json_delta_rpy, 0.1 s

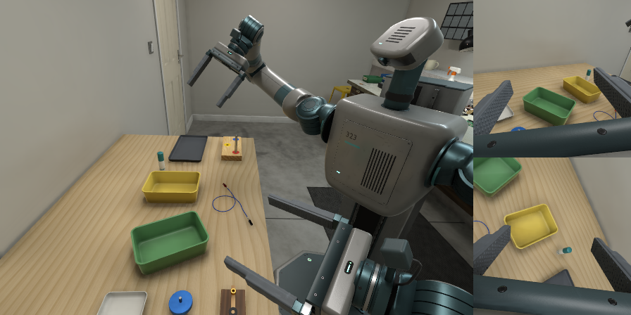R 384 -477 1178, 66 -8 -75, 31 -88 37, 128. L 581 43 1086, 29 -95 -8, -90 -30 30, 128. Camera 794 266 1403, -52 -70 -49, -81 58 3

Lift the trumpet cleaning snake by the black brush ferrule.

{"right": {"position": {"x": 3.9, "y": -3.0, "z": -0.2}, "rotation": {"roll": 0.1, "pitch": 0.1, "yaw": 0.0}}, "left": {"position": {"x": 3.9, "y": -4.0, "z": -0.9}, "rotation": {"roll": 0.0, "pitch": 0.1, "yaw": -0.1}, "grip": 0.98}}
